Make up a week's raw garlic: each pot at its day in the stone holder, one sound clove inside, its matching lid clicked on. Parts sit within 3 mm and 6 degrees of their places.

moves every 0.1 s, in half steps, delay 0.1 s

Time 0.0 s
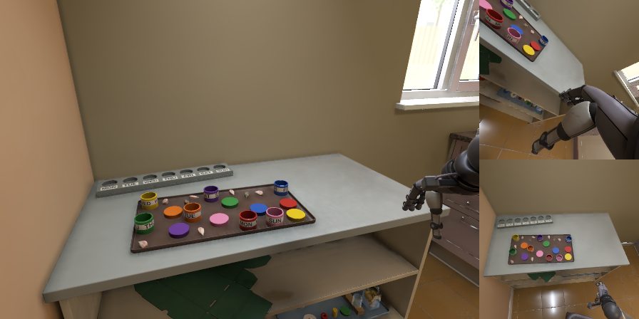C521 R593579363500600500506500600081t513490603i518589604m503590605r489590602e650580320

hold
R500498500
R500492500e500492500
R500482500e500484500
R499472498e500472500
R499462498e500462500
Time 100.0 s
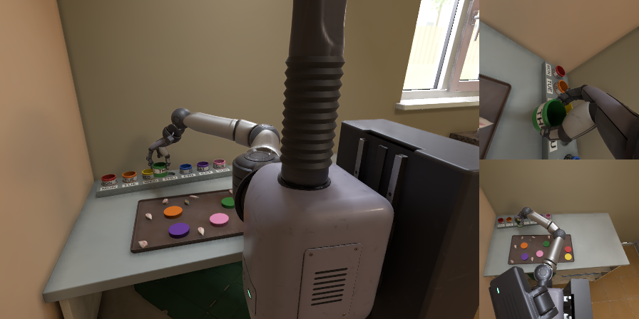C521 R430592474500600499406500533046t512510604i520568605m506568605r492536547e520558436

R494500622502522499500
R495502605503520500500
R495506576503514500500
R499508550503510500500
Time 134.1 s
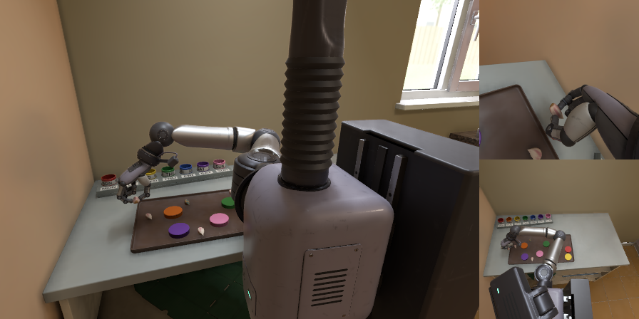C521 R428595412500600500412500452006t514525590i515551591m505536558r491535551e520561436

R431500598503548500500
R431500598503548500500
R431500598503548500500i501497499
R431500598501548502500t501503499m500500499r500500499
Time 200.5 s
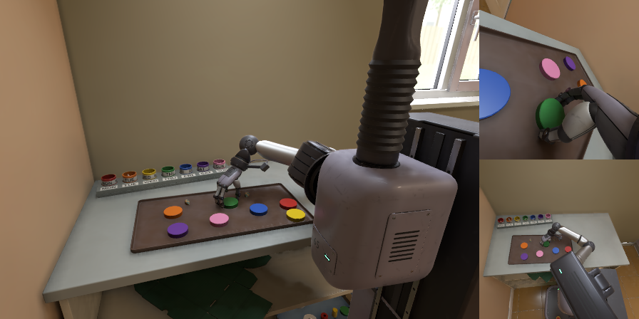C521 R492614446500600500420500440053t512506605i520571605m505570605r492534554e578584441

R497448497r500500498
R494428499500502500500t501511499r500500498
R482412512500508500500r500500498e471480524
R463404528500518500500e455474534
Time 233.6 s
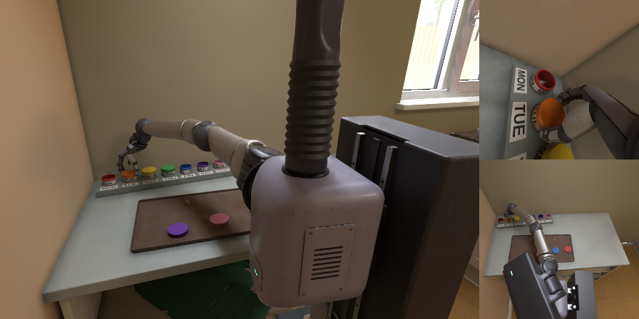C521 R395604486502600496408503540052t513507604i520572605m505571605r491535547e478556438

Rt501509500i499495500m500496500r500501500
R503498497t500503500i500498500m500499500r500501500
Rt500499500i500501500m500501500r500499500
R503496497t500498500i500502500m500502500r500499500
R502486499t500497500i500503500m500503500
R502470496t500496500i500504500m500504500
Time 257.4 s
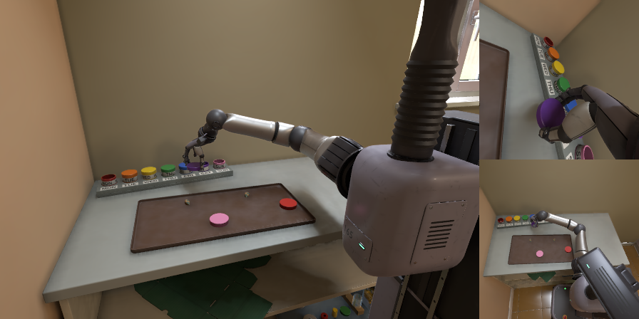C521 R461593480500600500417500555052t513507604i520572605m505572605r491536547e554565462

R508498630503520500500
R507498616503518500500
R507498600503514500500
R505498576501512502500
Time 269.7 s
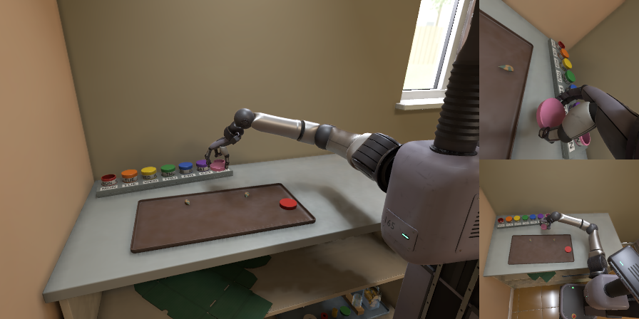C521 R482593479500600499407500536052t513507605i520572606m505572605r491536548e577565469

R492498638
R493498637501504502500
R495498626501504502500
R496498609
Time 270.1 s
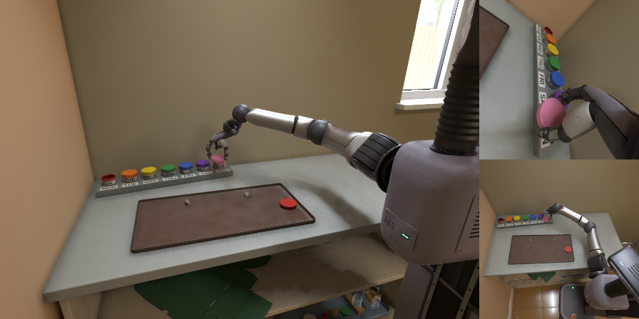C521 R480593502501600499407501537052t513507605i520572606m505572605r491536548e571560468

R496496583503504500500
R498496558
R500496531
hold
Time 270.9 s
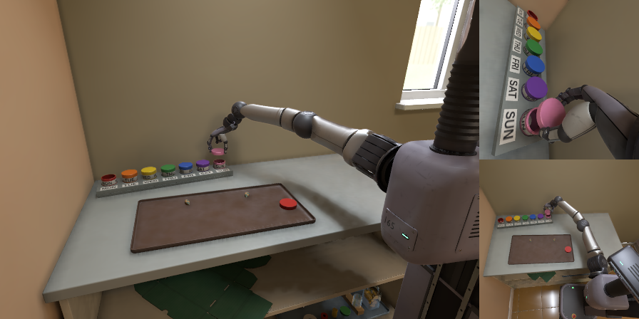C521 R479593519500600500408500539052t513507605i520572606m505572605r491536548e557553463

hold
hold
hold
R502498496
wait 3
R505514496497500500500
R505532496496500498500
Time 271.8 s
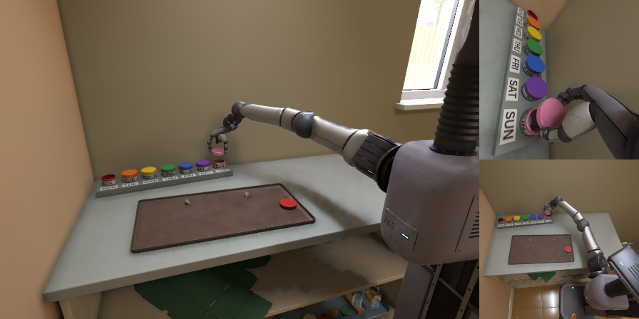C521 R479593519500600500408500540052t513507605i520572606m505572605r491536548e558553463

R506548498493500495500
R503550497493500495500
R500540497
R500528497
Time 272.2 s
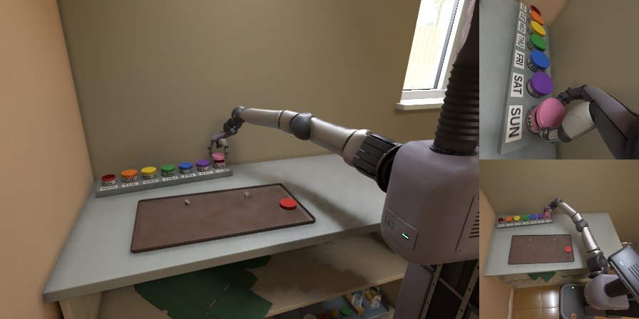C521 R480599519502600498408503539052t513507605i520572606m505572605r491536548e555554462

R503518497
R503514497
R502510496
hold
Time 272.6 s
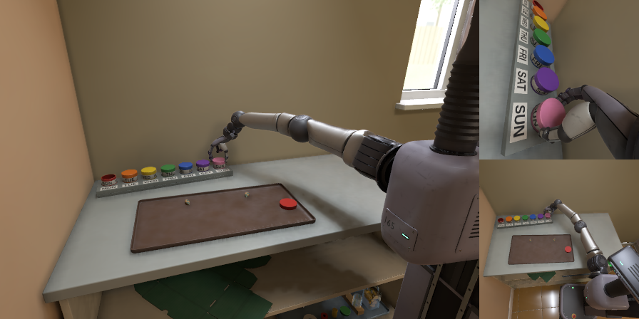C521 R480604519503600496408504539052t513507605i520572606m505571605r491536548e554556462

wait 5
Rt500506500i500498500m500497500
R502500499t499500500i500499500m500499500
Rt500498500i500502500m500502500
R502498499t500497500i500503500m500503500
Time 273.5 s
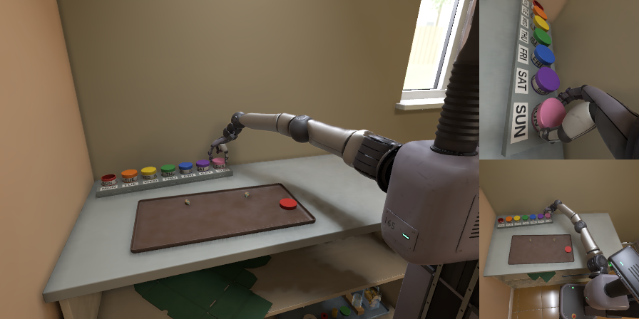C521 R480605519502600496408504540053t513506605i520572606m505572605r491536548e554556462

R502486496t500497500i500504500m500504500
R502470496t500495500i500505500m500506500r500499502
R504448492500496500500r500499504
R507434489500490500500r500498505
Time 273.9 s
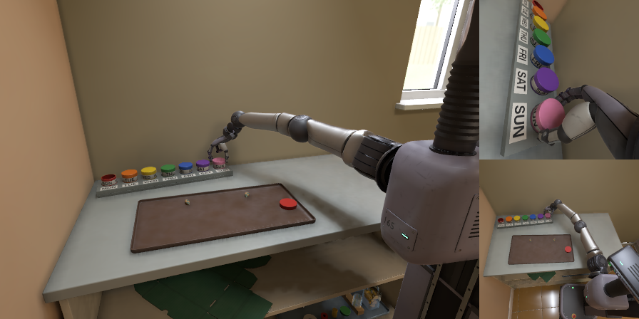C521 R480603519503600496408504539061t513502605i520576606m505576605r491536548e554556462

R510440481500478500500r500499505
R517456473501466502500r500499504
R523474465500456503500
R528488462500452503500
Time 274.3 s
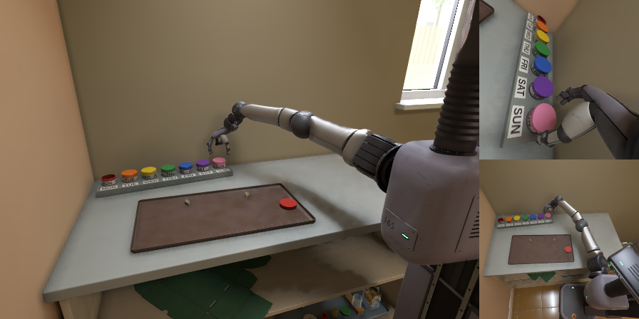C521 R481595518503600496406504533066t513500605i520578606m505579605r491534553e556553463

R531494456500450503500
R533498452501450502500
R539498447501450502500
R544498443500452500500
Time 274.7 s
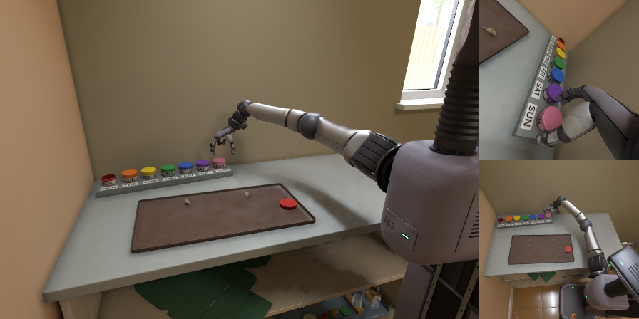C521 R485593512502600497400503506067t513500605i520578606m505579605r491534555e564555466

R549498437498452501500
R554498430498450501500
R560498422498450501500e566544508
R567498417498450501500
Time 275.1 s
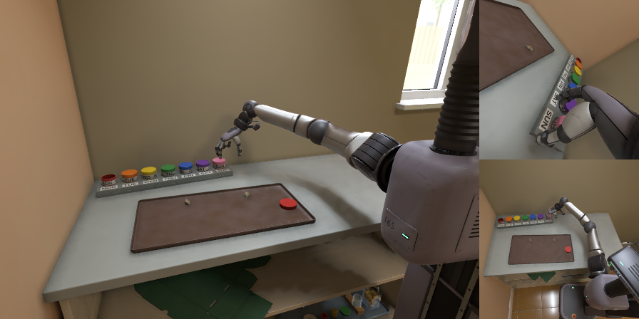C521 R493593501502600498403502475067t513500605i520578606m505579605r491534555e573562469

R576498409500450500500
R581496403498450501500
R586498396498452501500
R589498391498452501500
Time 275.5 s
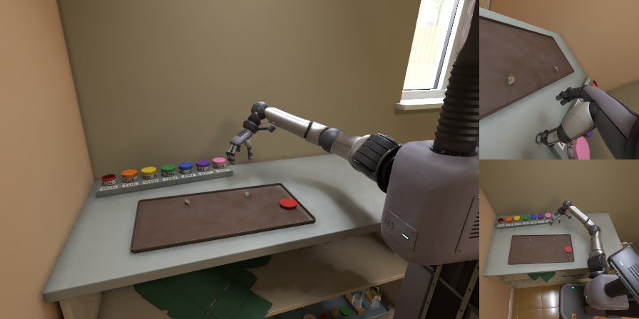C521 R505593487502600499414501448067t513500605i520578606m505579605r491534555e585569469

R592500388500454500500
R592500388500454500500e565550478
R592500388498456501500
R592504388497456500500
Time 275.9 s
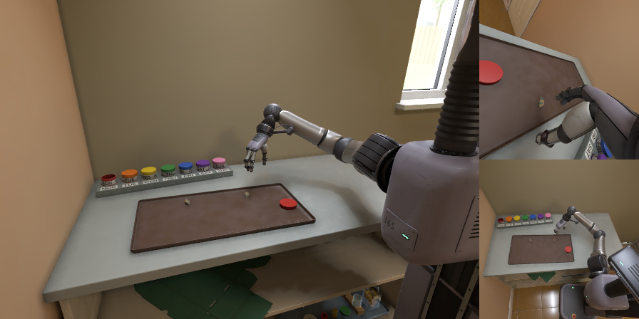C521 R520592470501600500431501428067t513500605i520578606m505579605r491534555e597578467

R591514390497458500500e567530471
R587528395499460498500e573520469
R571548410499468498500e573510469
R555560432499476498500e570498471
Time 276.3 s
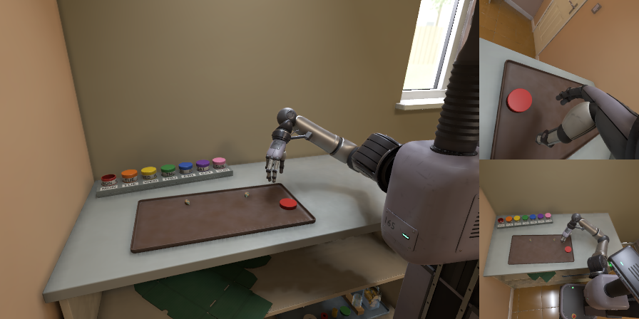C521 R535594452500600500450500413067t513500605i520578606m505579605r491534555e608584462

R533562458497486500500e552494478
R516550479
R505530491
R501514494
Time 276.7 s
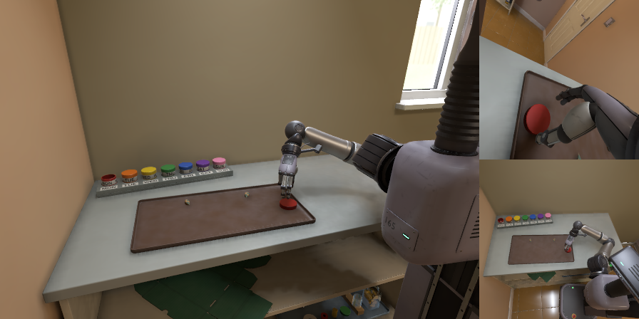C521 R542604444500600500460500408067t513500605i520578606m505579605r491534555e618584458

hold
hold
R499500498
hold
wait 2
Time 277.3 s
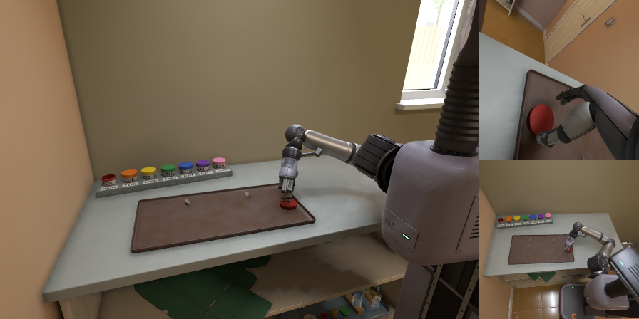C521 R542606443500600500460499408067t513500605i520578606m505579605r491534555e618584457

hold
R497500500
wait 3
R497498497
hold
hold
R499518498502498499500
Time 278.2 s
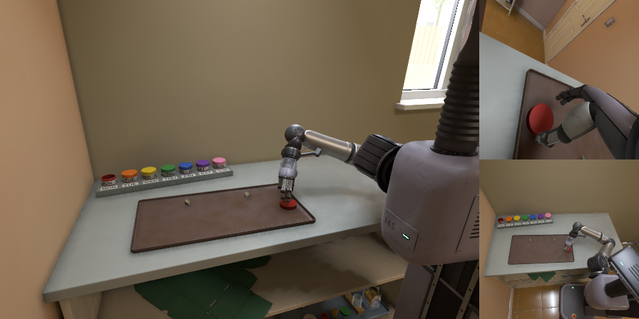C521 R542606444500600500460499408067t513500605i520578606m505579605r491534555e618584457

R499536498
R499546498
R499542498
R499528498
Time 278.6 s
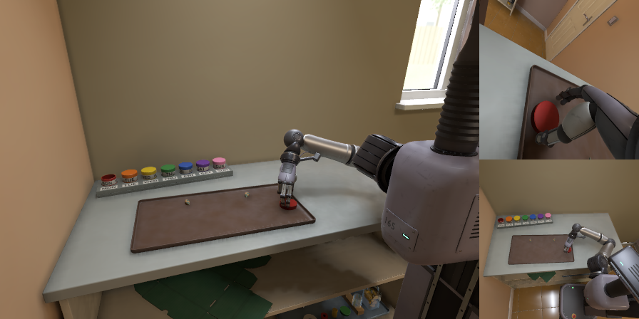C521 R542611444500600500461500408067t513500605i520578606m505579605r491534555e619584457

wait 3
R500500497
hold
Rt500505500i500497500m500495500
R499500498
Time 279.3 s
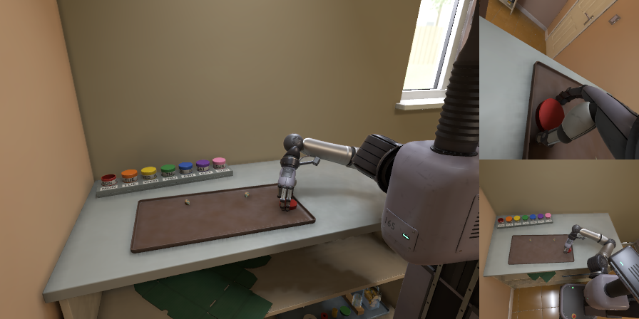C521 R542614444500600500461500408067t513500605i520578606m505579605r491534555e619584456

Rt500505500i500497500m500495500
Rt500505500i500497500m500495500
R499500498t500505500i500497500m500495500
Ri500497500m500495500
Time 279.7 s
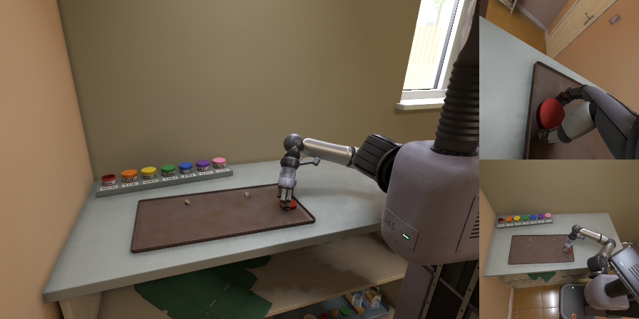C521 R542614444500600500461500408057t513505605i520575606m505573605r491534555e619584456

Rt499499500i500496500m500501500
Rm500501500
Rt500502500i500501500m500499500
Rt501508500i499500500m500496500
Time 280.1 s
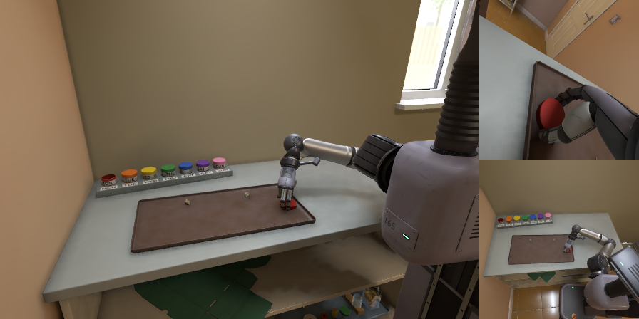C521 R542615444500600500461500408056t513504604i520572606m505573605r491534555e619584456

R499492498t501513500i499498500m500494500r500500498
R499478498t501513499i499495499m500494499
R497456497i500494500r500500497
R497434497m500493499e483494511
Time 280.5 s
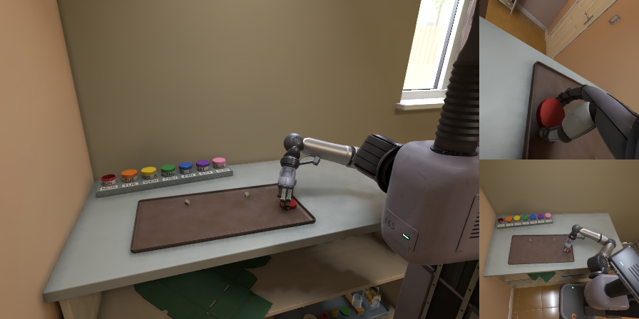C521 R542613444500600500461500408053t513507605i520573605m505572605r491534554e619584457

R491412505500506500500r500500498e476490517
R478396518500516500500r500500498e463484525
R461400532500530500500
R447422543500540500500r500501498
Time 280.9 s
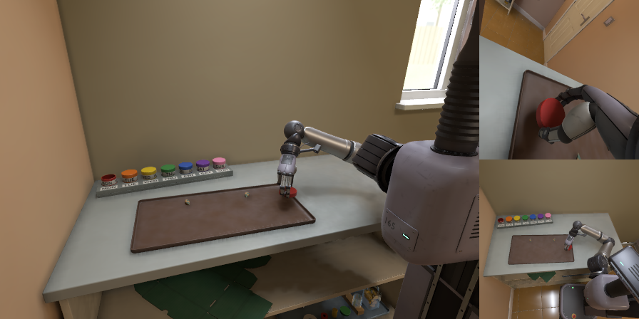C521 R541601445500600500458500409053t513507604i520572606m505572605r491534551e616582459

R439452552500546500500
R435476556500550500500r500501498
R433490557500550500500
R433496557500552500500
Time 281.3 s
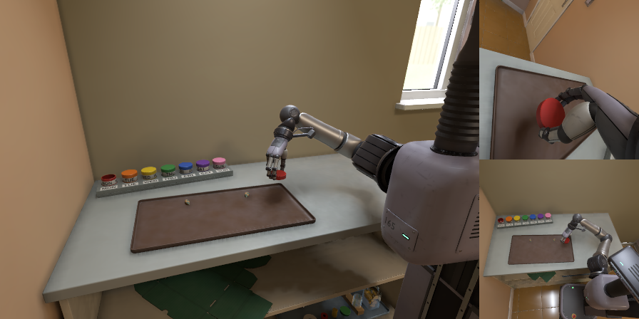C521 R531591453500600500438500422053t513507604i520572606m505572605r491535549e609578463

R433500557502552499500r500501499
R435500556503552500500
R435500556503550500500
R436498558501550502500
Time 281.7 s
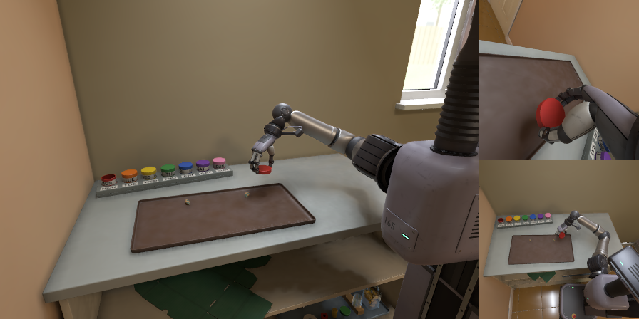C521 R520590463501600500417501444053t513507604i520572606m505572605r491536548e605575466

R434498559501550502500
R433500557501552502500
R433500557501552502500
R435498556501552502500
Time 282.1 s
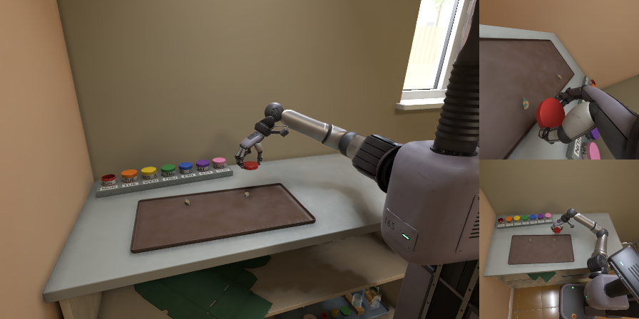C521 R510590473501600500405501469053t513507604i520572606m505572605r491536547e599571468

R435498556501550502500
R435498556501550502500
R435498556500550500500
R435498556502552499500
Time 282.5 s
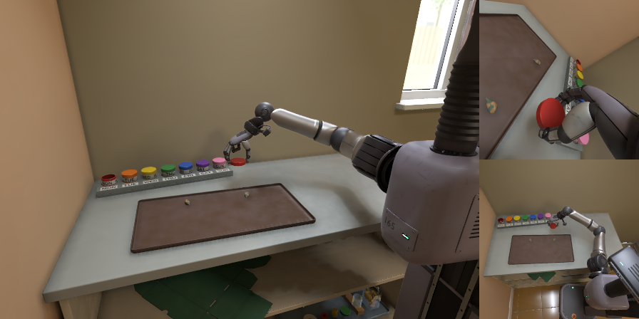C521 R499590482500600499400500498053t513507604i520572606m505572605r491536547e591567469

R435498556502552499500
R433498557503552500500
R433498557501550502500
R436500558501550502500
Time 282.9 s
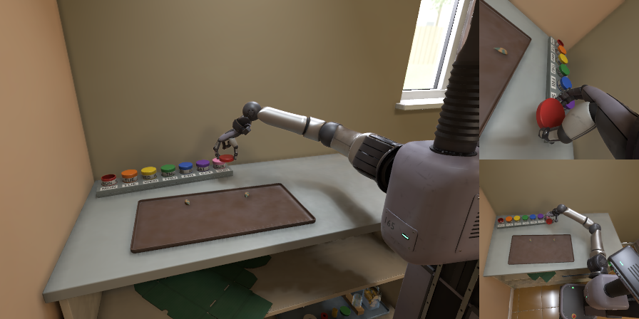C521 R488590492501600499404501528053t513507604i520572606m505572605r491536547e581563470

R436500558501550502500
R436498558503552500500
R438498554503548500500
R442496550503544500500
